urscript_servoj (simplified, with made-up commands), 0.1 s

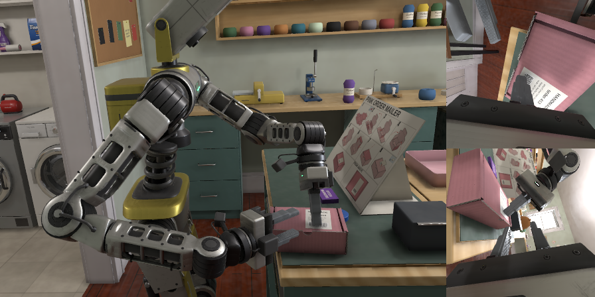R joints -47 26 27 118 138 -44 -14, 318 -304 975, 83 55 0, 0 0 100, 40. L joints 55 -16 -68 68 54 -77 72, 387 -236 942, 0 -46 -89, 0 89 -46, 0. Torso joints 478. Base. Camera 196 -1027 1375, -2 95 -30, 100 1 -5
right: servoj([-0.8210, 0.4587, 0.4768, 2.0526, 2.4098, -0.7660, -0.2485])
right: rq_move(162)
left: servoj([0.9625, -0.2727, -1.1810, 1.1955, 0.9446, -1.3426, 1.2558])
left: rq_move(255)
set_torso([0.478])
set_base([0.000, 0.000, 0.0000])

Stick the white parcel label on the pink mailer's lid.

right: servoj([-0.8219, 0.4588, 0.4769, 2.0543, 2.4093, -0.7650, -0.2481])
left: servoj([1.0115, -0.1978, -1.1509, 1.3429, 0.9982, -1.4296, 1.3146])
left: rq_move(197)
